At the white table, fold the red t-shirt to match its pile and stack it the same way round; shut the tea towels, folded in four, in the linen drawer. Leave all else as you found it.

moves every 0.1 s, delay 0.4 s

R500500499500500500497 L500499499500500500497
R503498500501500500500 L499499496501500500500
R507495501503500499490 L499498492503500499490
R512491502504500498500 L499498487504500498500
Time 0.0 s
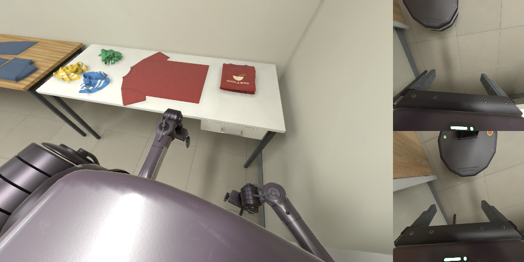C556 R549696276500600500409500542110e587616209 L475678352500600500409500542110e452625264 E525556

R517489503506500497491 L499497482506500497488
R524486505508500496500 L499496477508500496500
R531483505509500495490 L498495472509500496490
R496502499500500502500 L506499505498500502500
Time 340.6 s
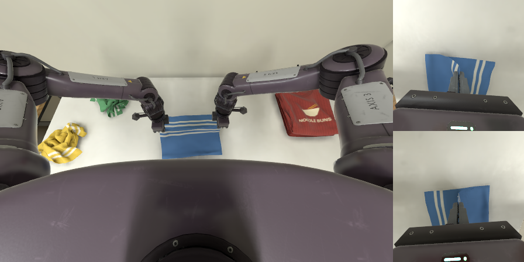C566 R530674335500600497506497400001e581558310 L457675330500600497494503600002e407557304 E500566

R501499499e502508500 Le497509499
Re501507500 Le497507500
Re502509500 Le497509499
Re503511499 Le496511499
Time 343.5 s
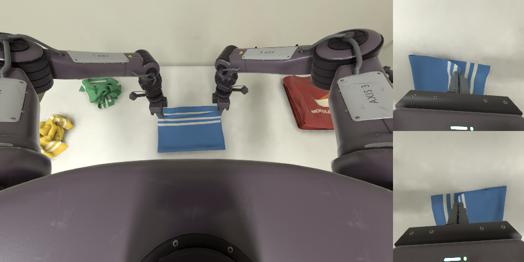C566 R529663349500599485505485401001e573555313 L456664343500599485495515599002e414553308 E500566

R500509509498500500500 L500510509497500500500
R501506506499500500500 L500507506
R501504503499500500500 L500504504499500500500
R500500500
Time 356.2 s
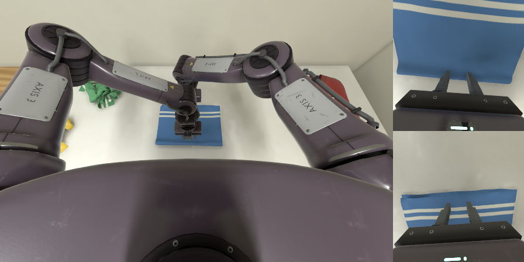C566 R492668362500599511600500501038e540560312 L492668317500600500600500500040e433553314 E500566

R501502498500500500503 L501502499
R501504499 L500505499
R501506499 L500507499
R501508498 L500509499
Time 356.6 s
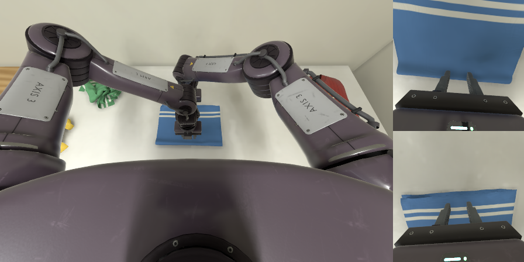C566 R492668362500599511600500501038e540560312 L492668317500600500600500500040e433553314 E500566

R501510498 L500511499
R500510499 L501511499
R500509498e494515494 L501509499e500510498
R501506498 L500507499e499511498
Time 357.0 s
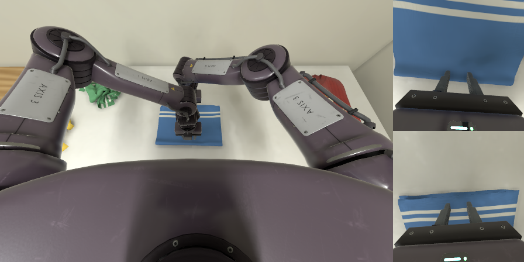C566 R492671362500599510600500501040e539561312 L492670317500600500600500500040e434554314 E500566

R502505498 L500505500e500506499
R501502499 L501503499
hold
hold
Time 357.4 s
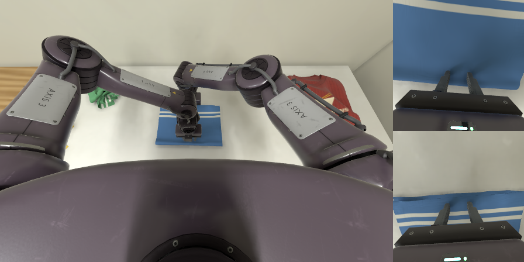C566 R492676362500599510600500501041e537566310 L492675317500600500600500500040e435558314 E500566

R501502498500501500495 L500500499500500500496
hold
hold
hold
hold
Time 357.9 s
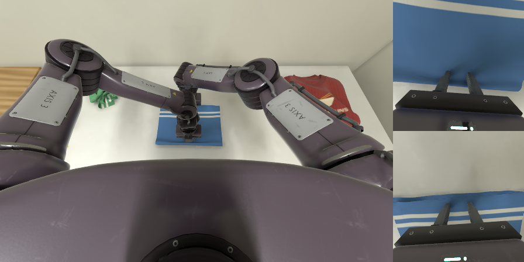C566 R492676363500599510600500501041e537567310 L492676317500600500600500500040e435560314 E500566

hold
R501501498500500500494 L500500499500500500495
hold
hold
hold
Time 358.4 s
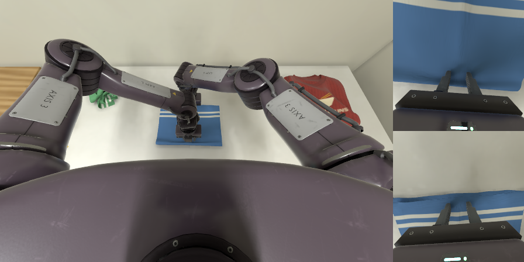C566 R492676363500599510600500500037e536567310 L492676317500600500600500500037e434560314 E500566

R502502498500500500495 L500500499500500500495
hold
L500501499500500500497
L500501499500500500490
R501501498500500500494 L501500499500500500497
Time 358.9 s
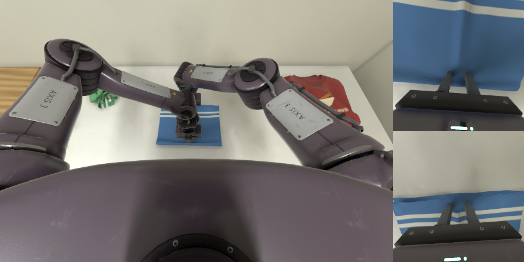C566 R492676363500599510600500500031e536567310 L492676317500600500600500500032e434559314 E500566

hold
hold
R501501498501500500494 L500500499500500500497
hold
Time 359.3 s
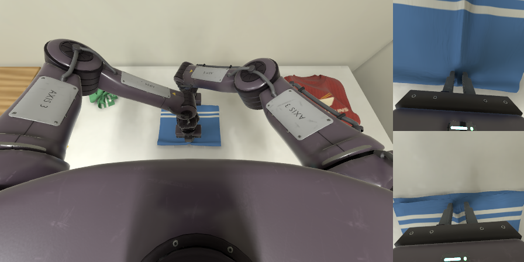C566 R492676363500599510600500500026e537567310 L492676317500600500600500500017e434560314 E500566

hold
hold
hold
hold
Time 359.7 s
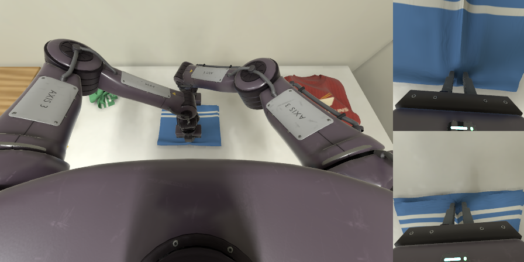C566 R492676363500599511600500500015e537567310 L492676317500600500600500500021e434559314 E500566

R502502498500500500495 L501501499499500500496
hold
hold
hold
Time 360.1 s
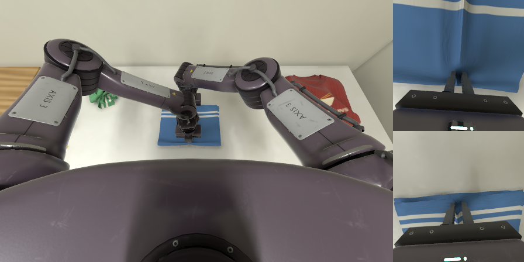C566 R492676363500599511600500500015e537567310 L492676317500600500600500500014e434559314 E500566

hold
hold
R501502498500500500496 L500500499500500500497
L500500499500500500497
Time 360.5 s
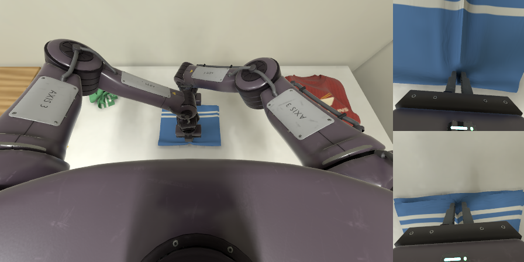C566 R492676363500599511600500500015e537567310 L492676317500600500600500500011e434560314 E500566

L501501499500500500497
hold
hold
R502501498500500499495 L500500499500500500495
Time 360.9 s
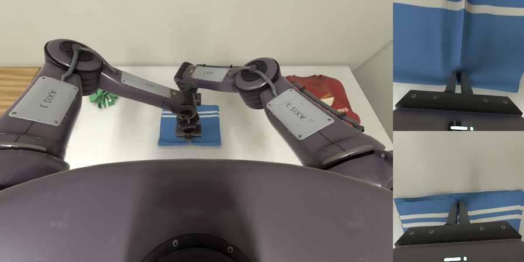C566 R492676363500599511600500500005e537567310 L492676317500600500600500500011e434560314 E500566

hold
R502502499500500500500
hold
hold
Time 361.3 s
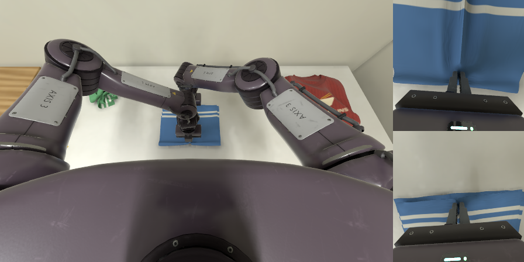C566 R492676363500599511600500500002e537567310 L492676317500600500600500500002e434560314 E500566

hold
hold
hold
hold
hold
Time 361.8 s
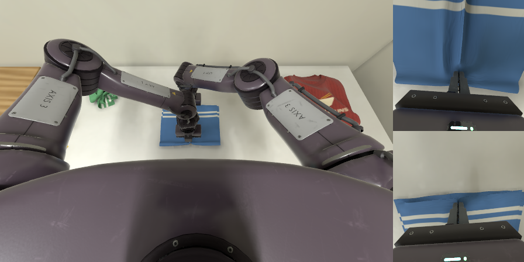C566 R492676363500599510600500500002e536567310 L492676317500600500600500500002e434559314 E500566

R502499498 L501499499
R502497498 L501496499
R501494499 L501493499
R501490499 L500490498
R501487499 L500488498
R501485499 L501486499
R501485498 L501485499
R502485499 L500486499
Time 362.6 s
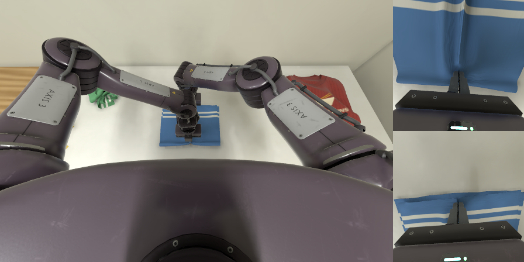C566 R492675362500599510600500500002e537566310 L492675317500600500600500500002e434559313 E500566

R501487499 L500488499
R500489499 L500490499
R501493498 L501492498
R501494498 L501494499
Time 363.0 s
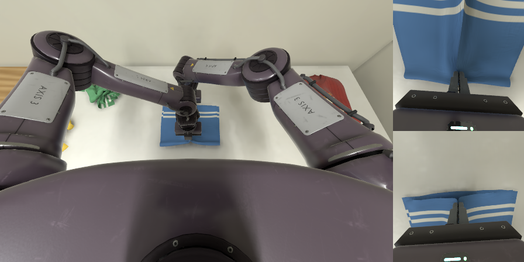C566 R492669362500599511600500500002e540562312 L492669317500600500600500500002e432555314 E500566

R501496499
L500499499
hold
hold
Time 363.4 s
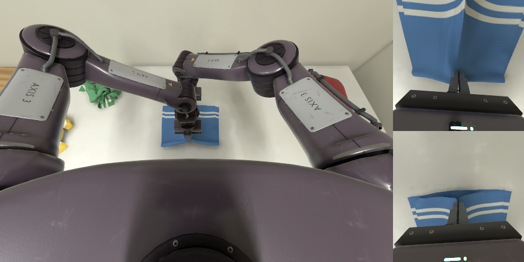C566 R492665362500599510600500500002e542559313 L492665317500600500600500500002e431553314 E500566

hold
hold
hold
L501500498
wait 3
R501501499 L500501498
R501503499 L500503499
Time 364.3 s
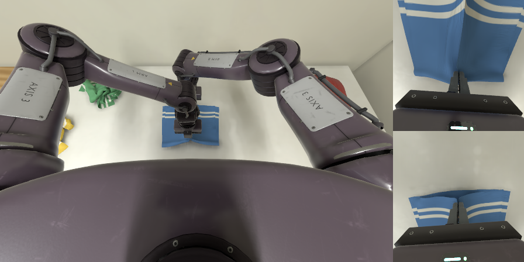C566 R492664362500599510600500500002e542559313 L492664317500600500600500500002e431552314 E500566

R501506499 L500506499
R501508499 L500509498
R501510498 L501511498
R500512498 L501512498
R500512499 L500513499
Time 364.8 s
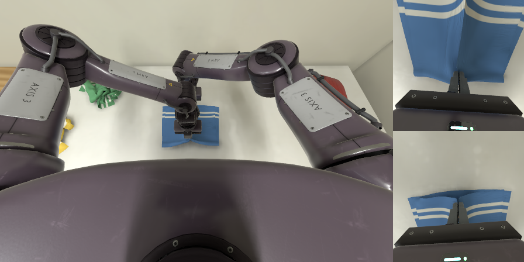C566 R492666362500599510600500500002e542559313 L492665317500600500600500500002e431553314 E500566

R501512499 L500513499
R501511499 L501511499
R501509499 L501509499
R501506499 L500506499
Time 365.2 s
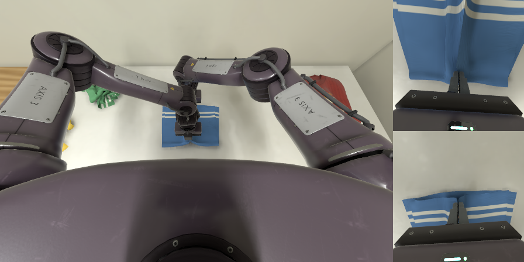C566 R492671362500599510600500500002e540563312 L492671317500600500600500500002e432556314 E500566

R501504499 L500504499
hold
hold
hold
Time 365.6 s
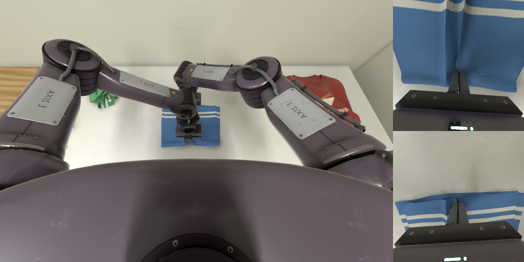C566 R492676362500599510600500500002e537567310 L492676317500600500600500500002e434559313 E500566

R501501498500500500510 L501500498500500500510
R501501498500500500508 L501500498500500500508
hold
hold
R501501498500500500508 L500500499500500500508
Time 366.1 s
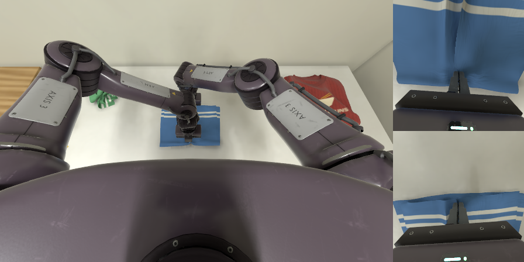C566 R492676363500599510600500500002e537568310 L492676317500600500600500500002e434560314 E500566

hold
hold
hold
hold
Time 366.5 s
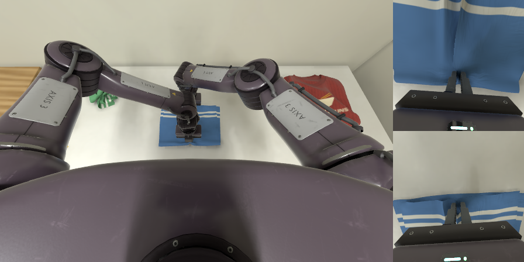C566 R492676363500599510600500500010e536568310 L492676317500600500600500500010e434560314 E500566

hold
R501501498501500500511 L500500499499500500510
hold
R500501498500500500510 L500500500500500500510
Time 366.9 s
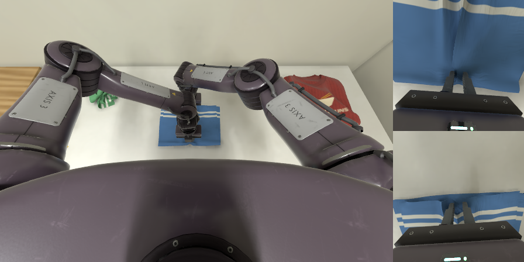C566 R492676363500599510600500500019e536568310 L492676317500600500600500500020e434560314 E500566

hold
R501501497500500500510 L500500500500500500511
hold
hold
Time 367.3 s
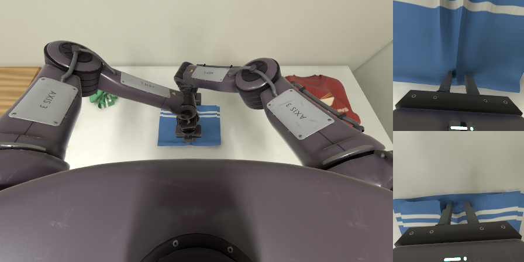C566 R492676363500599511600500500036e537567310 L492676317500600499600500500036e434560314 E500566

hold
L500500499
R501500497 L500499499501500500497
R501496497 L501496499e502495501
R502492498500500500497 L502491499
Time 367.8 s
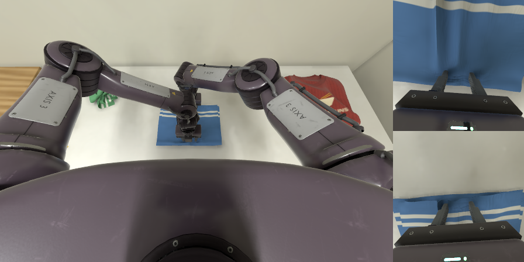C566 R492676363500599511600500500049e537567310 L492676317500600499600500500050e434560314 E500566

R503487499 L503486498
R506483498 L505484497
R511481499 L511482496
R517483501 L517483496
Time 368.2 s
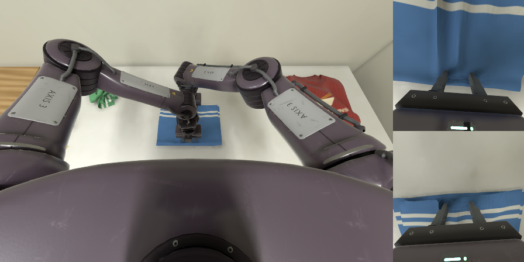C566 R492675362500599511600500500049e538567310 L492675317500600500600500500051e434560313 E500566

R522488501 L522488496
R523493501 L523493496
R520495501 L520494496
R515495501 L515495497
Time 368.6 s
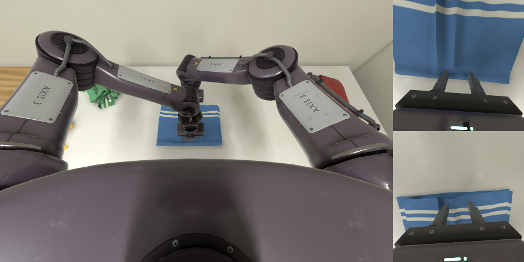C566 R496669363500599511600500500046e543562312 L495668316501600500600499500047e435556314 E500566

R511496500 L511497497
R507497500 L507498498
hold
L501499499
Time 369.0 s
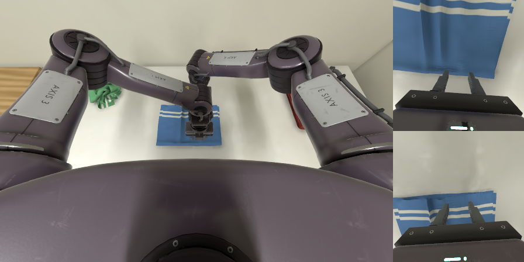C566 R504666364500599511600500500046e552558314 L504665315500600500600500500047e441555315 E500566

hold
R500499498
hold
B500498500
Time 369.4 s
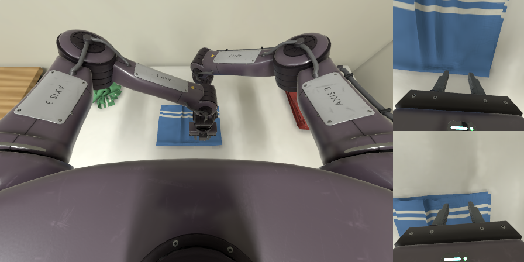C566 R507665364500599511600500500046e555557315 L507664314500600500600500500047e444556315 E500566

B500487500
B500473500
B500461500
B500458499
B500462499
B500475499
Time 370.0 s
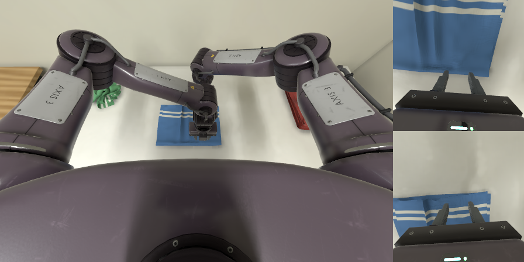C566 R507665364500599511600499500046e557557315 L508664314501600500600499500047e446556315 E500566

hold
hold
hold
hold
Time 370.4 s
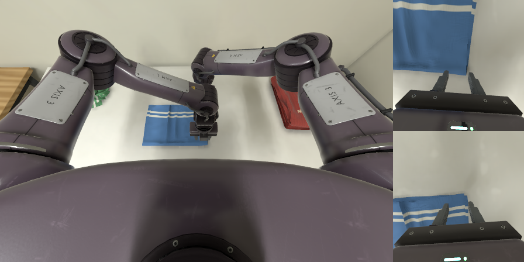C566 R506665364499599511600501500046e553557315 L506664314500600500600500500047e442556315 E500566

hold
hold
hold
hold
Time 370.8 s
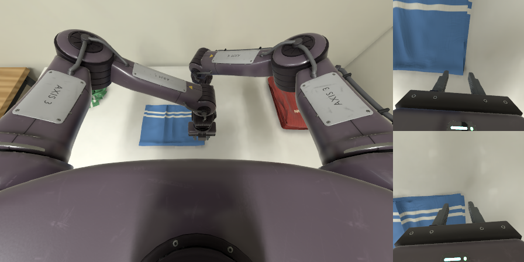C566 R506665364500599511600500500046e555557314 L506664314501600500600499500047e444556315 E500566

hold
hold
R500502498499500500500 L499502498500500500497
R501505498498500501500 L500505498
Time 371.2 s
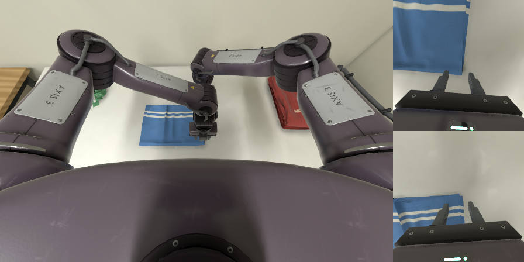C566 R506665364500599511600500500046e554557315 L507664314500600500600500500047e443556315 E500566

R500508498497500501500 L499508497500500501500
R499511497496500501497 L498511496500500501495
R498514497495500501500 L497514496500500501500
R498515497494500501500 L496516495500499502500
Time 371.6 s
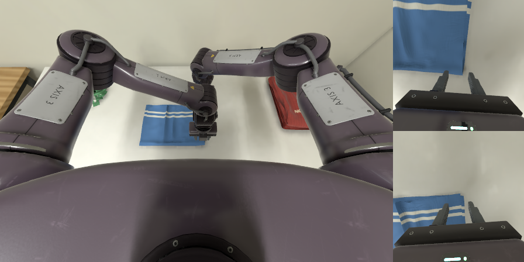C566 R507665364500599510600500500046e555557315 L507665314500600500600500500047e444556315 E500566

R498514497 L497515496
R499511498 L499513498
R501508498500500500500 L500510499
R501506498 L500506499
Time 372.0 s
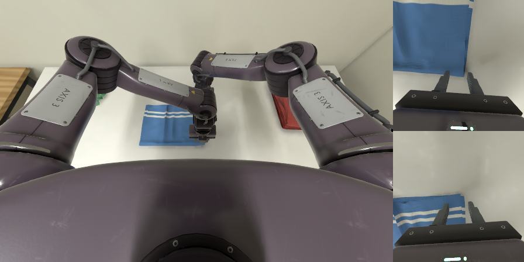C566 R506670364498600504600502500046e551562314 L506670313499600500600501500042e445559314 E500566

R500503498 L500503499
R500500498
hold
hold
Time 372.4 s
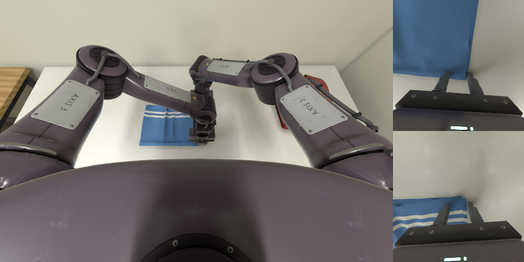C566 R506676363498600500600502500043e546566312 L505676312498600500600502501042e447563313 E500566

R501500498500500500496 L499500499500500500495
hold
hold
hold
hold
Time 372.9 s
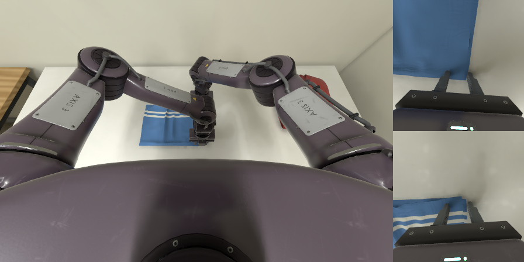C566 R506677364498600500600502500043e545567312 L505677312498600500600502501042e447564314 E500566

hold
R500500498500500500495 L499501499500500501496
hold
R500500498500500500496 L498500499500500500496
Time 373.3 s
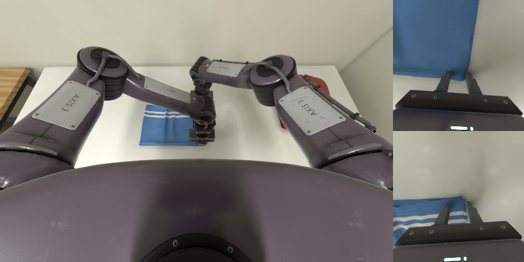C566 R506677364497600500600503500039e546567312 L505677312498600500600502501037e447563314 E500566

hold
R499500498500500499495 L498501499500500500496
L498501499
R499501498500500500496 L498501499500500500495
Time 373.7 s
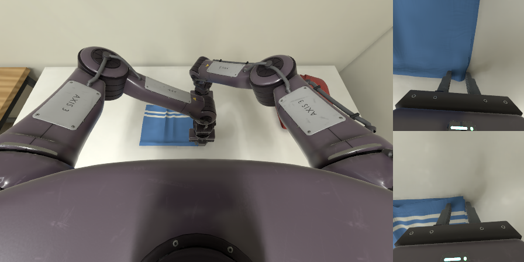C566 R506677364497600500600503500035e546567312 L505677312497600500600503501034e447563314 E500566

L498501499
R500500498500500500495 L498501499500500501496
R500501498 L497501499
R500501498500500499495 L498501499500500500495
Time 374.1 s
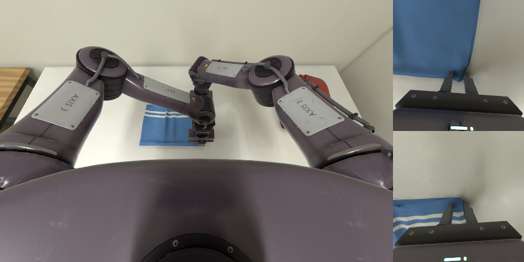C566 R505677364498600501600502500026e545567312 L505677312498600500600502501026e447563314 E500566

L498501499
R500501498499500500497 L498501499500500500496
R499501498 L498501499
R499501497500500500497 L498501499500500500497
